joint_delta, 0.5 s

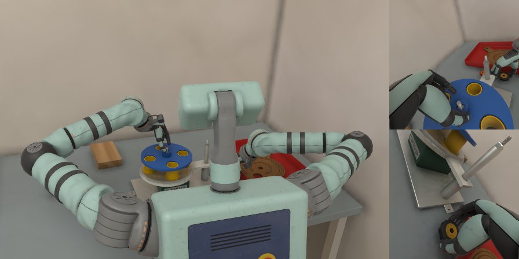R joints 76 84 -65 125 82 -56 50, 506 -204 22, 0 0 -100, 83 56 0, 34, tips 13 16 104, 20 63 105, 5 64 105. L joints 95 60 -56 109 108 -71 74, 527 27 171, -22 -37 -90, -89 46 3, 26, tips 13 -14 104, 13 -67 105, 5 -37 62. Torso joints 143. Base. Camera -572 301 812, 84 -28 -45, -29 -95 5

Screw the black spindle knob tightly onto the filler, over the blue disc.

R518509507503533486495485t501518496i499491498m500490498 L508501501498509494502499t500500500i500502500m500500499 B500500500
